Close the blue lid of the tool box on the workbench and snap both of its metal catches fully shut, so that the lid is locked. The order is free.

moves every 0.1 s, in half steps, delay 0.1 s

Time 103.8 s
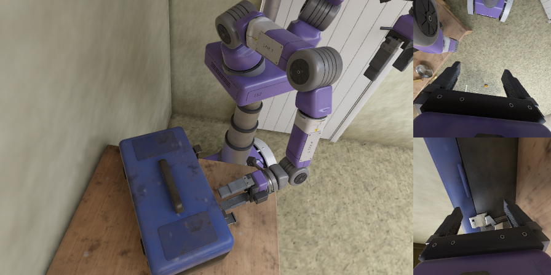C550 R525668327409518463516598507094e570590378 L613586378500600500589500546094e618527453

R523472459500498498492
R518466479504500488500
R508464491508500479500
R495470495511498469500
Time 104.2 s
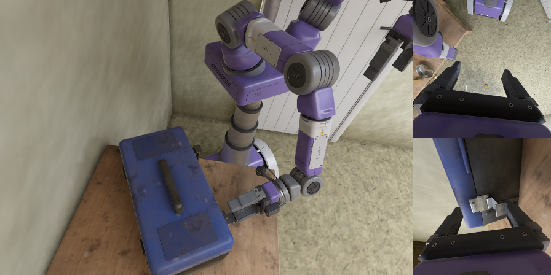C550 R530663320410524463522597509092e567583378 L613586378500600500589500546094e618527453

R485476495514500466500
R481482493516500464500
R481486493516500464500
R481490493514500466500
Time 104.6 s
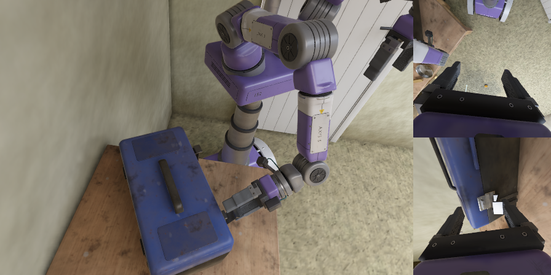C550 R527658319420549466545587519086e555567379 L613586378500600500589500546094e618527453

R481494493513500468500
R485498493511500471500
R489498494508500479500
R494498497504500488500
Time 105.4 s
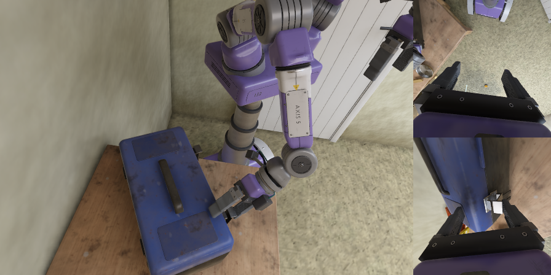C550 R523657317436571472566570527086e542559380 L613586378500600500589500546094e618527453

R498500500
hold
hold
hold
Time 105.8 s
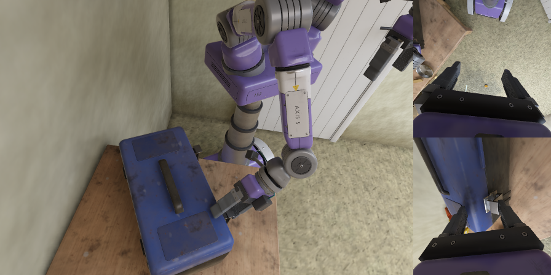C550 R523657317436572473566570528068e542559380 L613586378500600500589500546094e618527453

R500502500500500500490
R496508499500500498490
R494516499503500494490
R492518499503500492490
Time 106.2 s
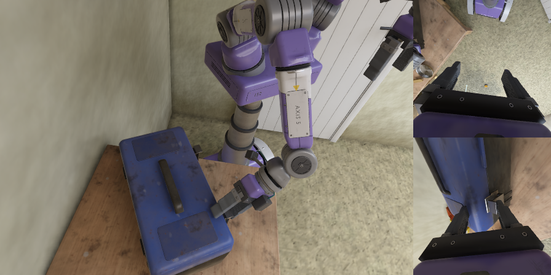C550 R522656317435571472565571527064e542560380 L613586379500600500589500546094e618527453

R492518499503500492490
hold
hold
hold
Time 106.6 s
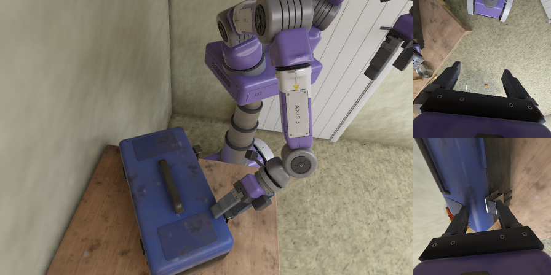C550 R522656317435571472565571527063e542559380 L613586379500600500589500546094e618527453

R498518500503500492510
R500518502503500492506
R502518502
hold
hold
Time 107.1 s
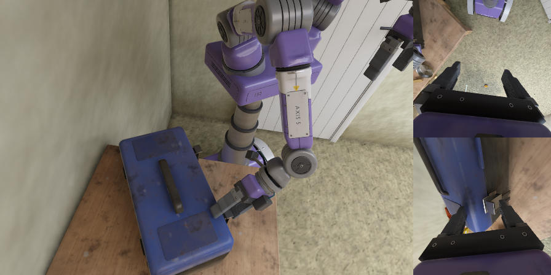C550 R523657317436571473566570528072e542560380 L613586379500600500589500546094e618527453

hold
hold
R500512500503500496513
R508500503
R519484507500502498523
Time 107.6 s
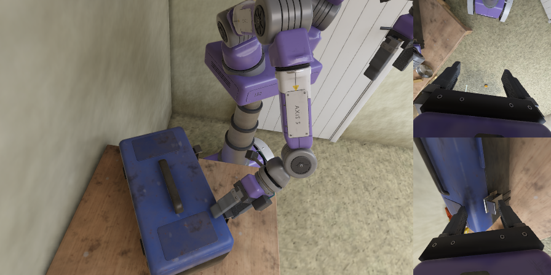C550 R523657317436572473566570528070e542559380 L613586379500600500589500546094e618527453

R536460514500502500500
R548444518500500502500
R553438521
R551442521
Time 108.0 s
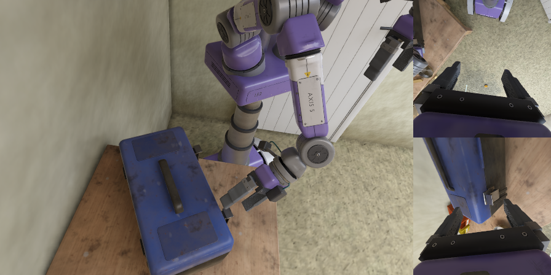C550 R533646321435571473566570527094e545553385 L613586379500600500589500546094e618527453

R540454517
R529470511
R515486507
hold
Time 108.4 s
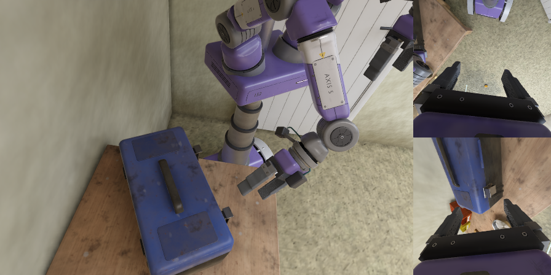C550 R539639324435571473566570528094e546549388 L613586379500600500589500546094e618527453

R498500500
hold
hold
hold
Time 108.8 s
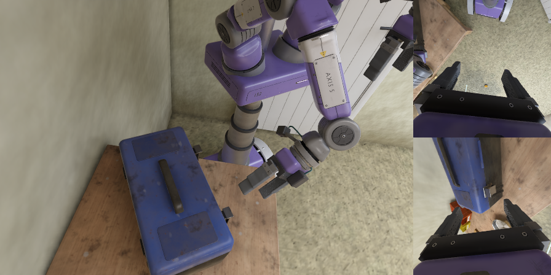C550 R539639324435571473566570528094e546549388 L613586378500600500589500546094e618527453

hold
hold
hold
hold
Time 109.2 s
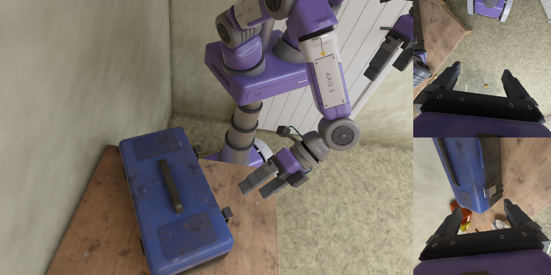C550 R539639324435571473566570528094e546549388 L613586378500600500589500546094e618527453

hold
hold
hold
hold
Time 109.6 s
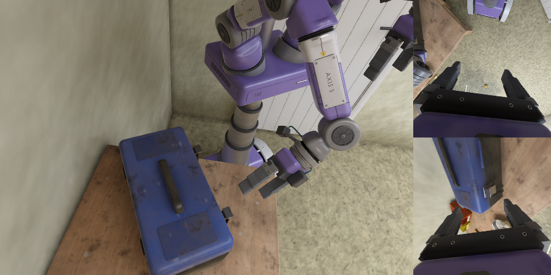C550 R539639324435571473566570528094e546549388 L613586378500600500589500546094e618527453

done
